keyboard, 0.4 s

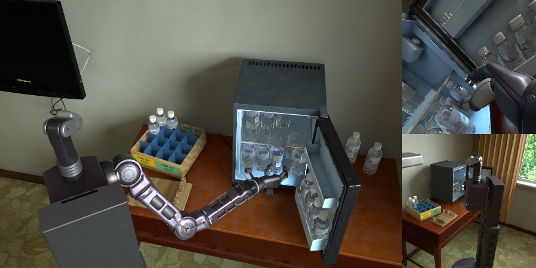R 270 1212 1161, 36 7 93, 93 0 -36, 41, tips 12 12 105, 20 66 105, 5 66 105, -8 34 56, -18 33 50. Base. Camera 1425, -2 66 75, 100 3 0

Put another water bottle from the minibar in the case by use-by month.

> d7 w63 e1 x1
